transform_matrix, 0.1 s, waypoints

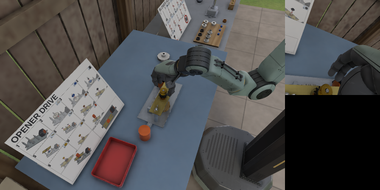R 522 195 168, 0 0 -100, 86 -51 0, 59, tips 20 17 148, 31 95 150, 8 95 150, -14 48 79. Camera 366 686 778, 29 -54 -79, -91 -42 -4
matrix: 0.510 0.860 0.000 0.522 0.860 -0.510 -0.001 0.195 -0.001 0.000 -1.000 0.168; gripper: 0.059; thumb: 0.020 0.017 0.148; index: 0.031 0.095 0.150; middle: 0.008 0.095 0.150; ring: -0.014 0.048 0.079

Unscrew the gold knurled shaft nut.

matrix: 0.501 0.866 0.006 0.522 0.866 -0.501 0.002 0.195 0.005 0.004 -1.000 0.150; gripper: 0.045; thumb: 0.020 0.023 0.148; index: 0.031 0.087 0.150; middle: 0.008 0.087 0.150
